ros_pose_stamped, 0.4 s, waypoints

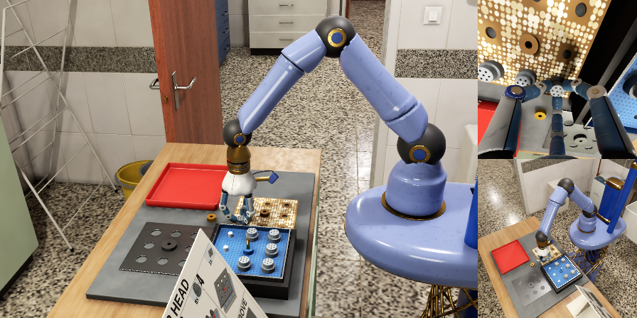R 507 44 50, 0 0 -100, 28 96 0, 20, tips 0 -18 146, 15 9 146, -16 9 146. Base. Camera 287 1148 841, 17 -86 -48, -98 -17 -5
pose: {position: {x: 0.5067, y: 0.0439, z: 0.0498}, orientation: {x: 0.141, y: 0.990, z: 0.002, w: 0.002}}
gripper: {position: 0.0198}
thumb: {thumb_x: 0.0000, thumb_y: -0.0179, thumb_z: 0.1463}
index: {index_x: 0.0151, index_y: 0.0085, index_z: 0.1465}
middle: {middle_x: -0.0161, middle_y: 0.0089, middle_z: 0.1465}
base: {forward: 0.0000, left: 0.0000, turn_left: 0.000}

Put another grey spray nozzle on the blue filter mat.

pose: {position: {x: 0.5066, y: 0.0506, z: 0.0993}, orientation: {x: 0.141, y: 0.990, z: 0.002, w: 0.002}}
gripper: {position: 0.0040}
thumb: {thumb_x: 0.0000, thumb_y: -0.0105, thumb_z: 0.1426}
index: {index_x: 0.0044, index_y: 0.0028, index_z: 0.1406}
middle: {middle_x: -0.0055, middle_y: 0.0034, middle_z: 0.1410}
base: {forward: -0.0001, left: 0.0000, turn_left: 0.000}
